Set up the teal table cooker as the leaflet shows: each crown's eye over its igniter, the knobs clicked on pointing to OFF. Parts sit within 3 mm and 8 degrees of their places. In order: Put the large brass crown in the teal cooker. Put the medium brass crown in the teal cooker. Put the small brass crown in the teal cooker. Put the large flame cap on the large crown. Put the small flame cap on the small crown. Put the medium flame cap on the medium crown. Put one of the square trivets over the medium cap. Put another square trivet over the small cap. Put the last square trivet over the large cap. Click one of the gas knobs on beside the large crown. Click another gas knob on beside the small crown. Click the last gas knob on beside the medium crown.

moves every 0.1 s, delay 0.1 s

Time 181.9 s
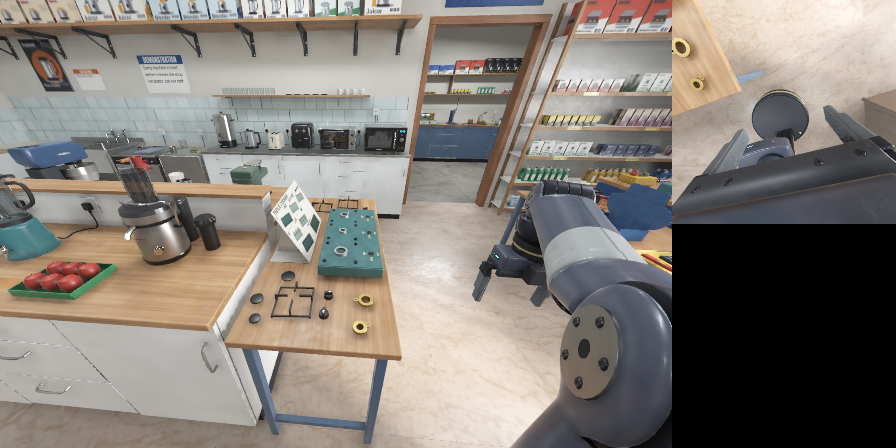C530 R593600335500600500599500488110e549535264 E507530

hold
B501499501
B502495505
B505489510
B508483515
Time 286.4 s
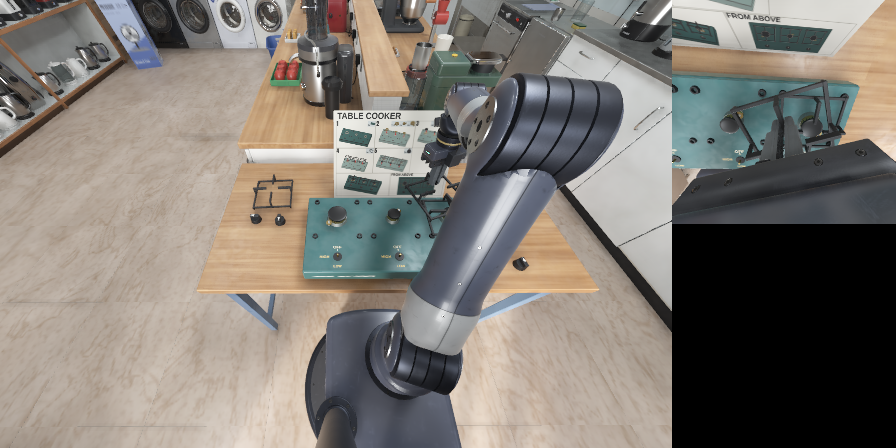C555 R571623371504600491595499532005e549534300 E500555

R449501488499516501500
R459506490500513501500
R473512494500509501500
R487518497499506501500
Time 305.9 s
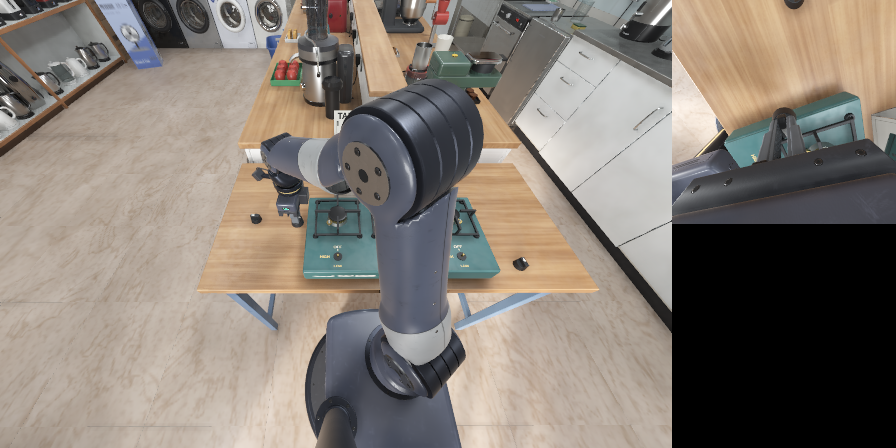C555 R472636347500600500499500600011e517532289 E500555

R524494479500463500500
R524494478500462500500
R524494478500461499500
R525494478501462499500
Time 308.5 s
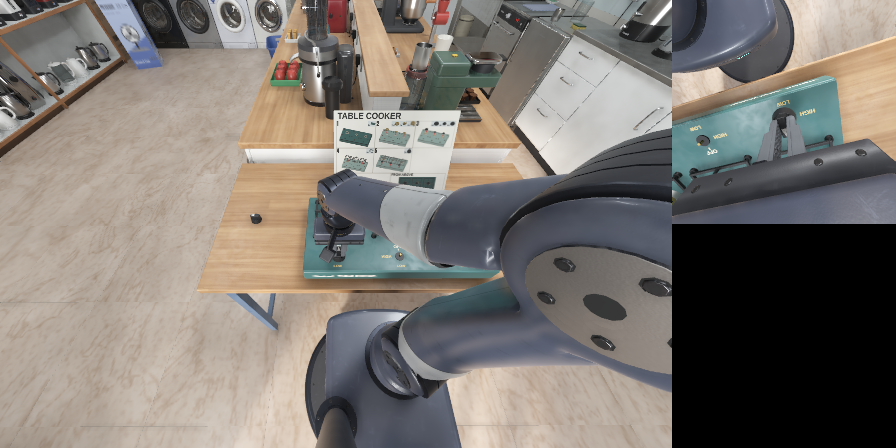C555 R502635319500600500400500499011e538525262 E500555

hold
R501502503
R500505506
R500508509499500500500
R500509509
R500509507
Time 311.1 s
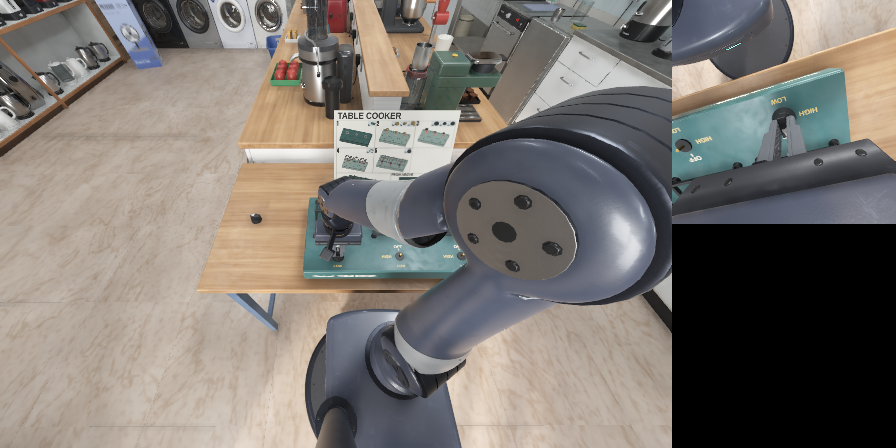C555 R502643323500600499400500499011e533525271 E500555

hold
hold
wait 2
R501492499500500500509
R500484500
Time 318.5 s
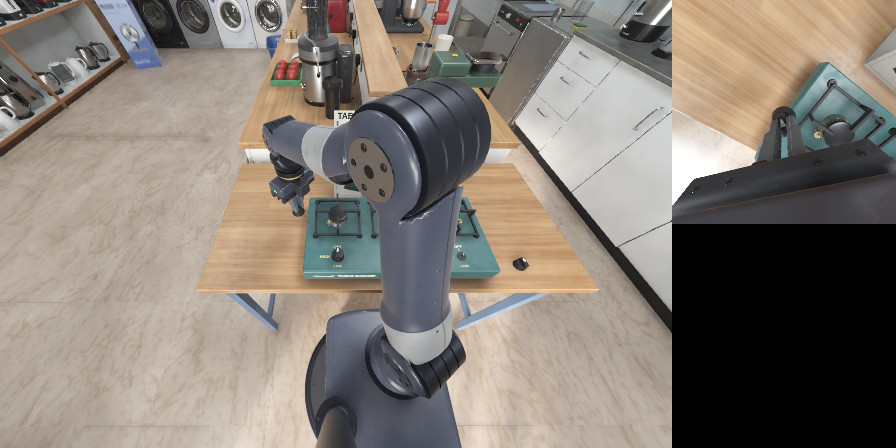C555 R476629352499600500565500576011e517533291 E500555

R552494482500519500500
R552494482500519500500
R551495482500518499500
R551495482499518499500
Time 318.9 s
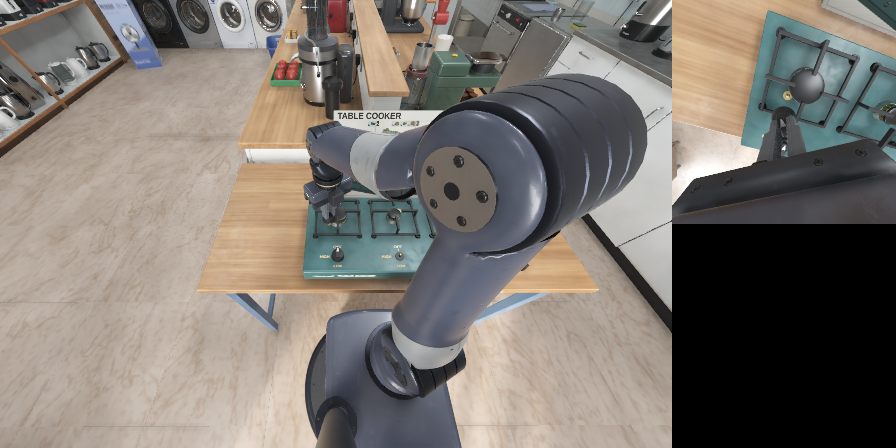C555 R498627344499600501584500554011e529527279 E500555

R552494482499518500500
R553494482500517500500
R553495482500516499500
R552495483500516499500
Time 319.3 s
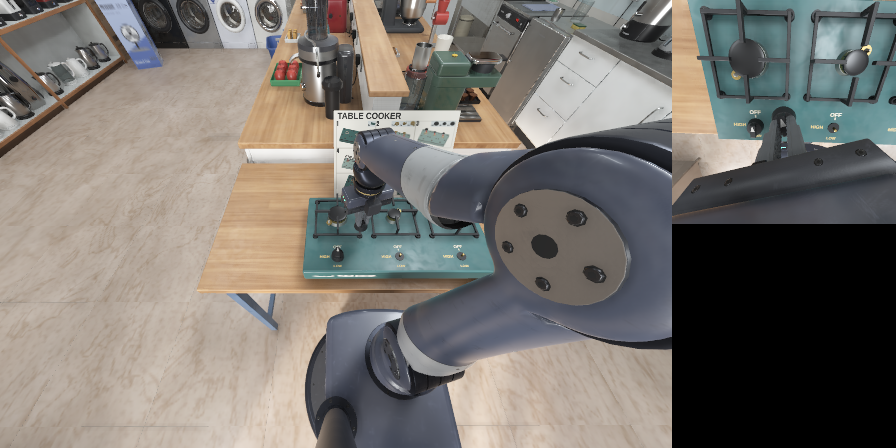C555 R521625336499600500596501529011e537525265 E500555

R551497483500514499500
R550499483500513499500
R539505487499510499500
R526512492499507499500
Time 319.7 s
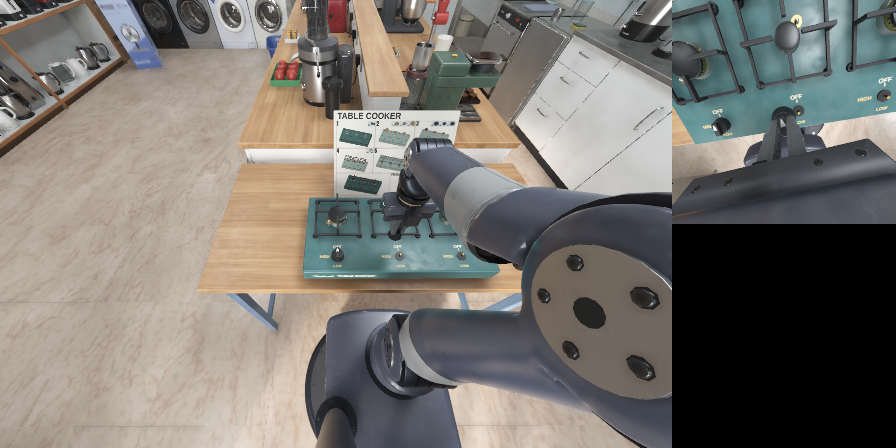C555 R542624328499600501600501508011e538525254 E500555

R514519497500505499500
R506522500500504499500
R501517500
R500510500500501500500
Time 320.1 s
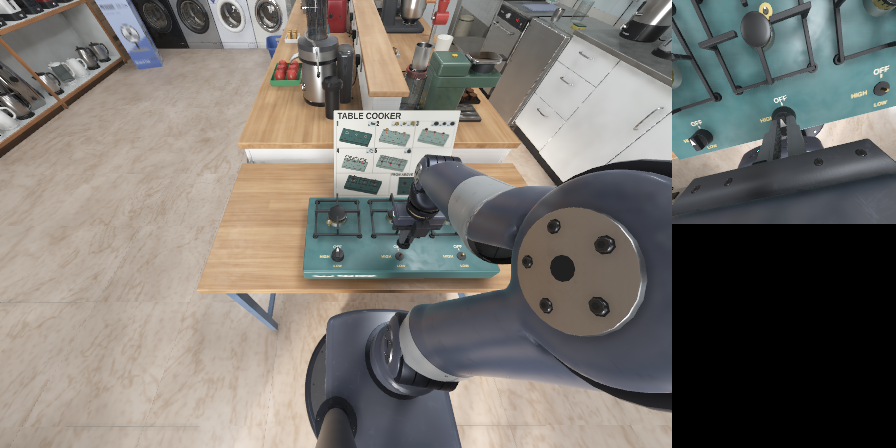C555 R547633327500600500600500501011e538525258 E500555

R500505500
R500502501
R500501500
hold
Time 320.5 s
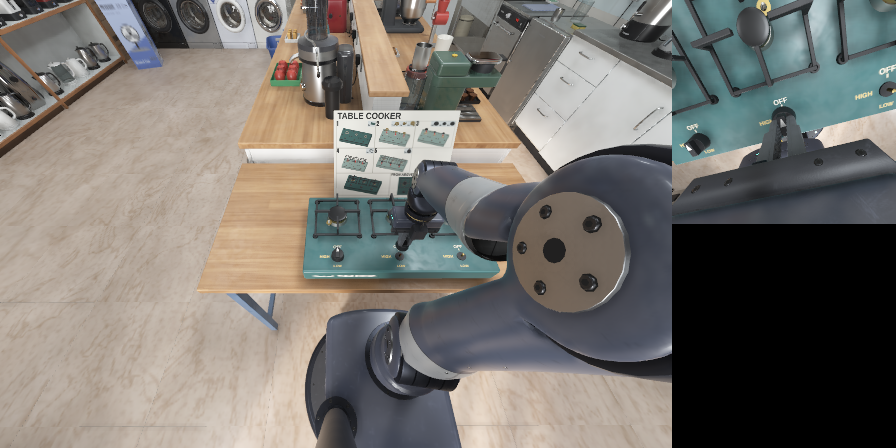C555 R547635327500600500600500500011e538525260 E500555

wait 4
R500500501
hold
hold
hold
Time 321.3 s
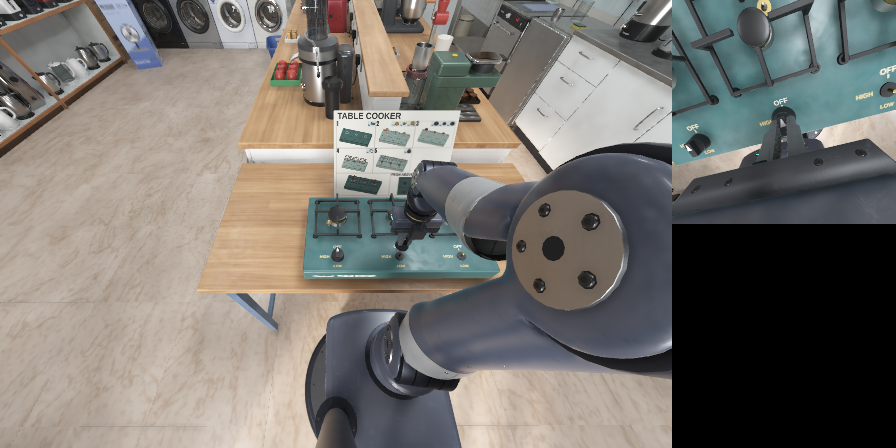C555 R547635327500600500600500500011e538525261 E500555

R500505495
R500509490
R500511490
R501511493
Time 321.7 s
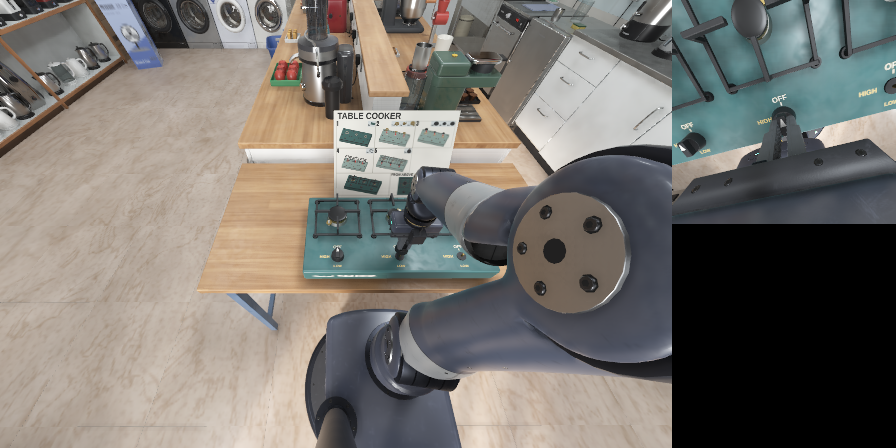C555 R547638324500600500600500500011e538525260 E500555

R501510497
R500509499
R500509500
R501510500
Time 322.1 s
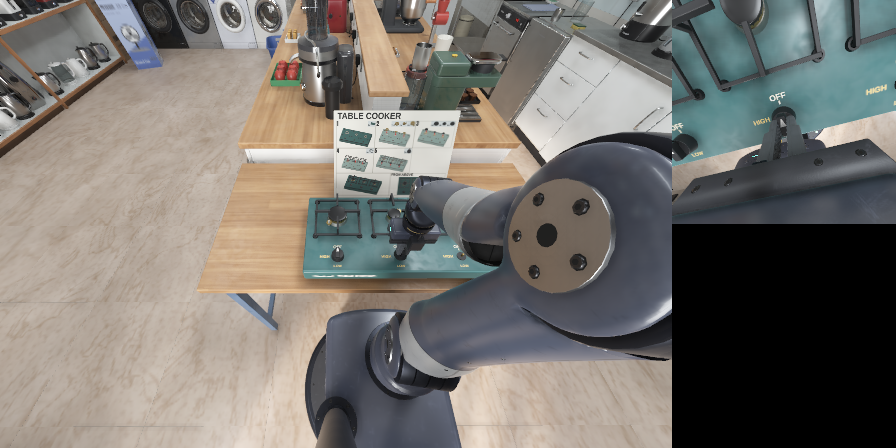C555 R547642323500600500600500500011e539525262 E500555

R501509500
R501510501
R501510501
hold
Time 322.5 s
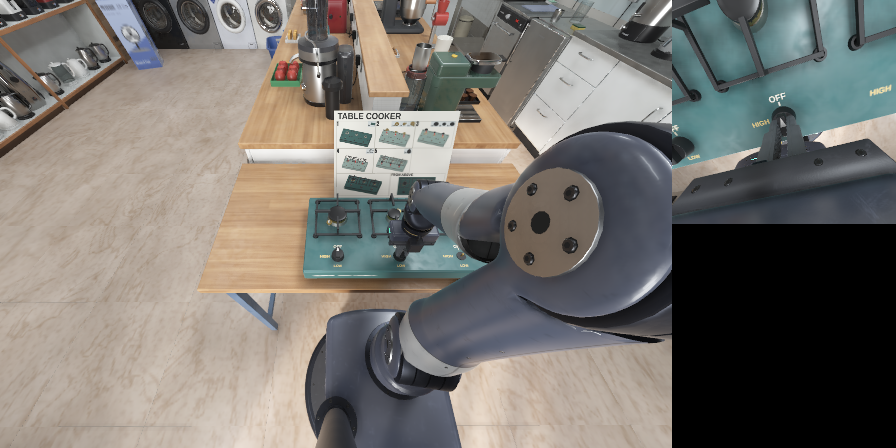C555 R547644323500600500600500500011e539525265 E500555

hold
R501507501
R501504501
R501501501
R501499501
hold
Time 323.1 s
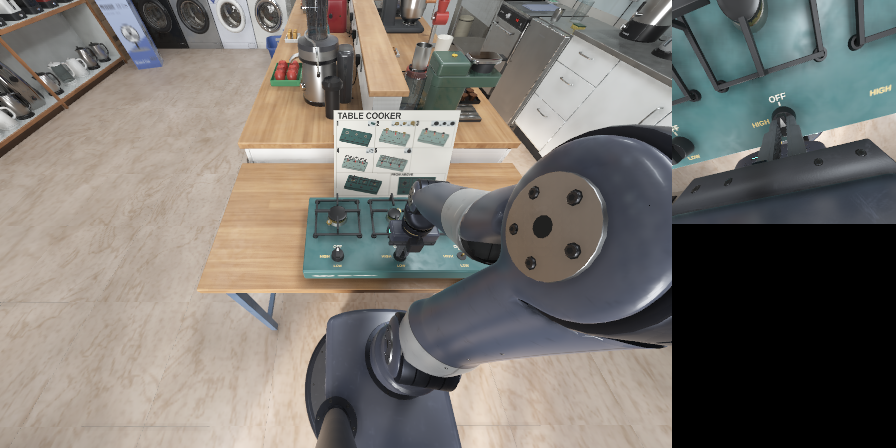C555 R547643323500600500600500500011e539525264 E500555

R501498501
hold
hold
R501498501500500500510
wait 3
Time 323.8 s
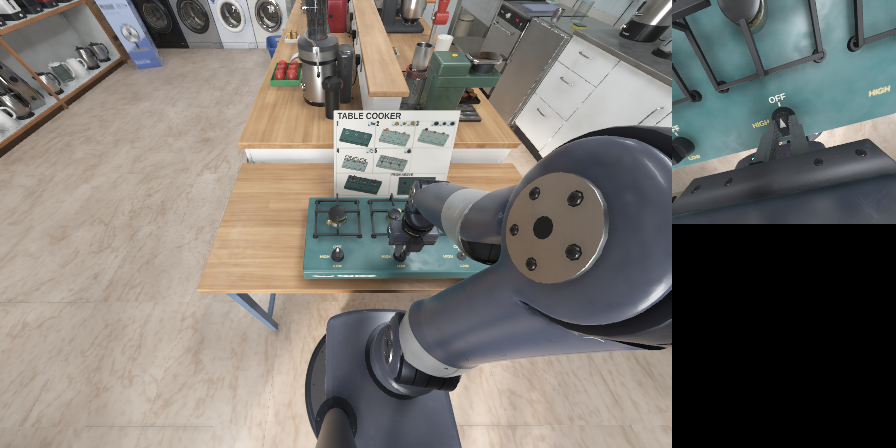C555 R547643323500600500600500500021e539525263 E500555

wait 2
R500492500500500500509
R502484500
R508484499
R516488500499499500500
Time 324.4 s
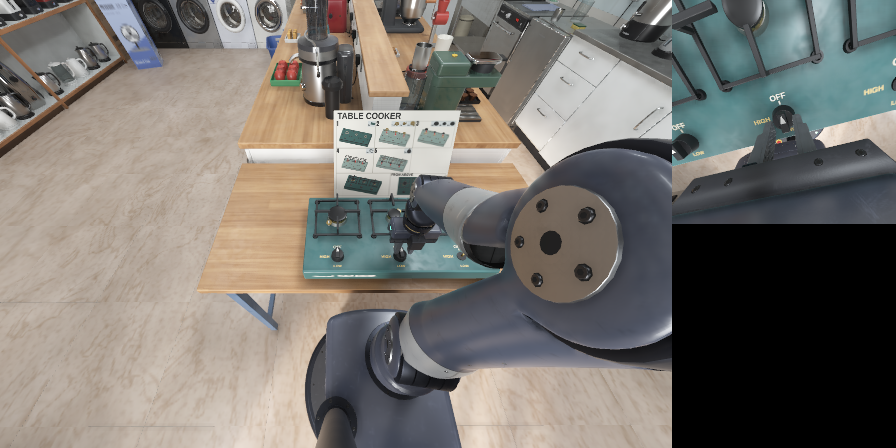C555 R547639323500600500600500500030e538525260 E500555

R530494501
R542499501500499500500
R549502501
R552504500500499499500
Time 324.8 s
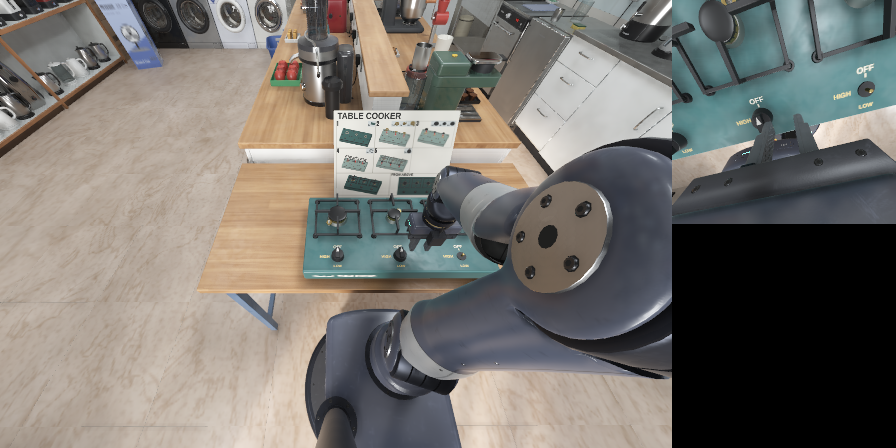C555 R559636323499600500600501502030e539525261 E500555

R553504500500498499500
R553504501
R554504501500499499500
R555504501500498499500
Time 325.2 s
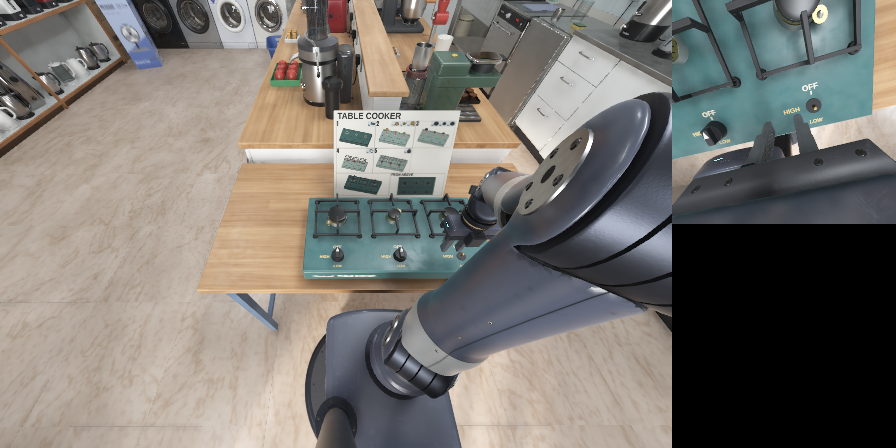C555 R582638324499600500600501504030e545525270 E500555

R554504501
R554504500500499499500
R554504500500498499500
R554504501
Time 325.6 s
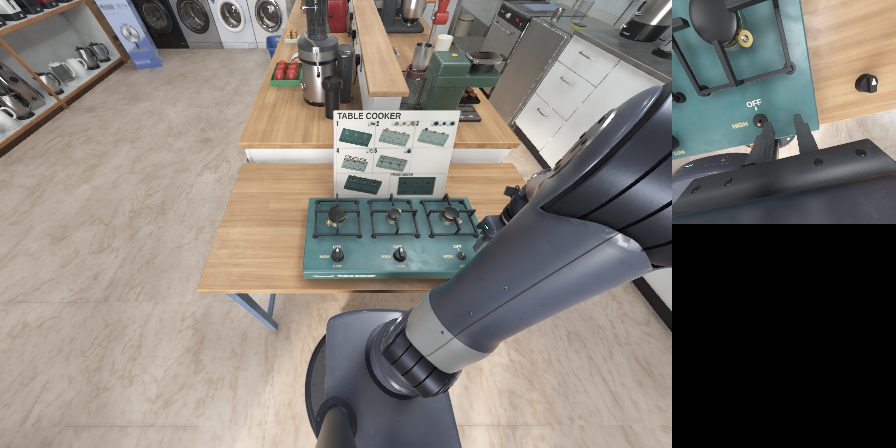C555 R605640324499600500600501506030e557528278 E500555

R553504501500499499500
R553504501500499499500
R551504501500499499500
R547504500500499499500
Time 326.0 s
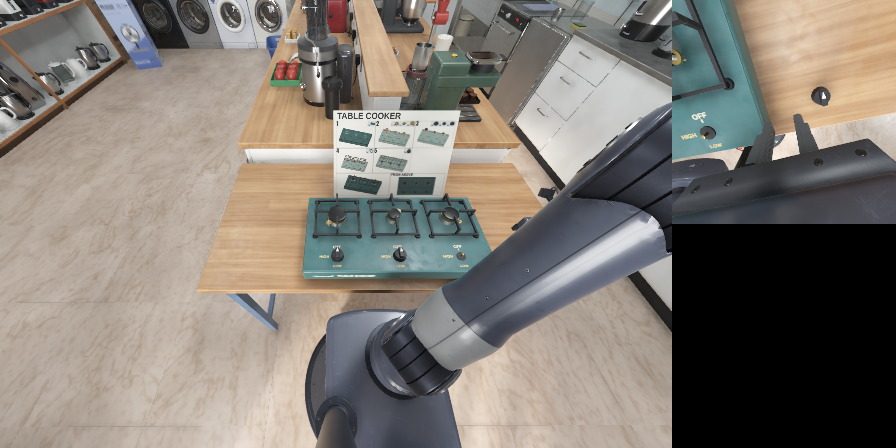C555 R628641324499600500600501508030e572534284 E500555

R536505500500499499500
R523506500
R511506500
R503505500
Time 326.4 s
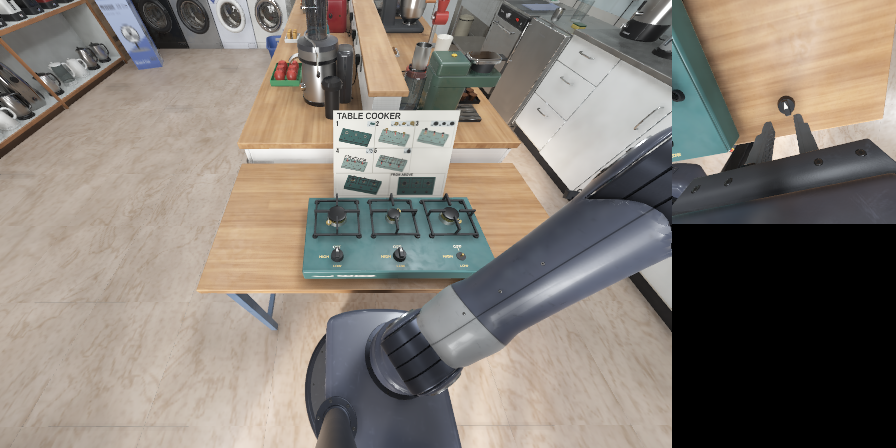C555 R644644324499600500600501509030e582541287 E500555

R499503500
R499502500
hold
hold
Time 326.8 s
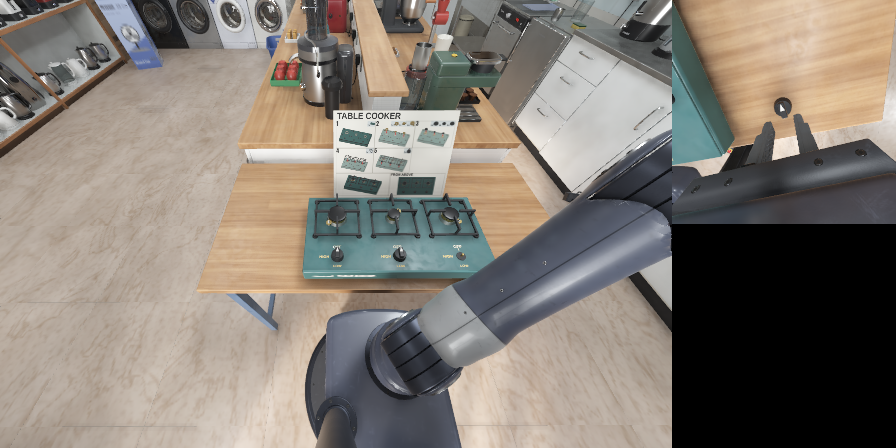C555 R645646324500600500600500509030e584542288 E500555

hold
hold
hold
R498499500
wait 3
